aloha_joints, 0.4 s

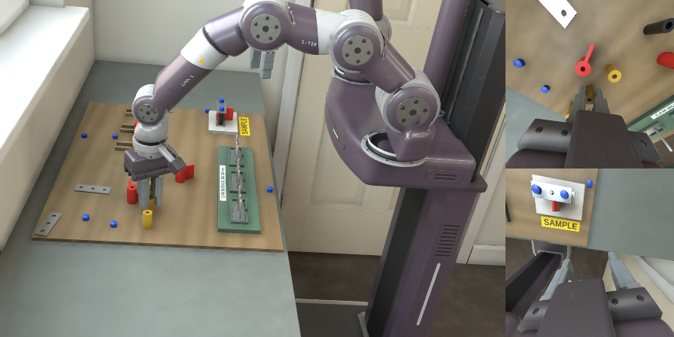R joints 39 16 13 128 1 24 -59, 288 -367 145, 0 1 -100, 34 -94 -1, 68. L joints -4 50 21 69 1 40 -57, 542 156 39, 0 -1 -100, -86 -51 1, 17. Torso joints 705. Base. Camera 448 1184 759, -9 -85 -52, -99 5 11
[-0.063, 0.870, 0.367, 1.212, 0.014, 0.695, -0.986, 0.19, 0.672, 0.271, 0.229, 2.232, 0.022, 0.414, -1.035, 0.72, 0.705, 0.000, 0.000, 0.000]

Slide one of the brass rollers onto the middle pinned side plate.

[-0.063, 0.838, 0.361, 1.228, 0.013, 0.717, -0.986, 0.00, 0.673, 0.271, 0.229, 2.233, 0.022, 0.413, -1.036, 0.72, 0.705, 0.000, 0.000, 0.000]
